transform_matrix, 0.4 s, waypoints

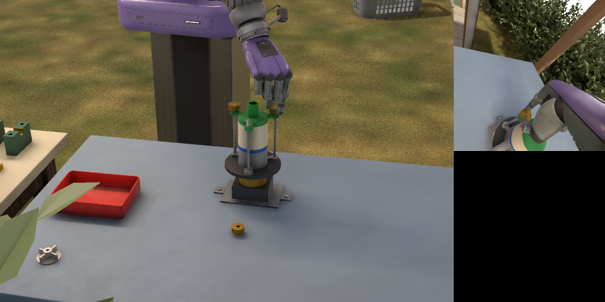R 536 443 1001, 0 -1 -100, 69 73 -1, 1, tips 13 32 121, 17 63 122, 7 32 75, -8 28 68, -17 30 58. Base. Camera 1735 777 1561, -83 -30 -47, -33 94 -2
matrix: -0.727 0.686 -0.002 0.536 0.686 0.727 -0.011 0.443 -0.006 -0.009 -1.000 1.001; gripper: 0.001; thumb: 0.013 0.032 0.121; index: 0.017 0.063 0.122; middle: 0.007 0.032 0.075; ring: -0.008 0.028 0.068; little: -0.017 0.030 0.058
base: 0.000 0.000 0.000

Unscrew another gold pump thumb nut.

matrix: -1.000 0.019 -0.004 0.536 0.019 1.000 0.002 0.443 0.004 0.002 -1.000 1.001; gripper: 0.000; thumb: 0.019 0.063 0.106; index: 0.021 0.030 0.108; middle: 0.007 0.032 0.070; ring: -0.008 0.029 0.065; little: -0.017 0.031 0.057
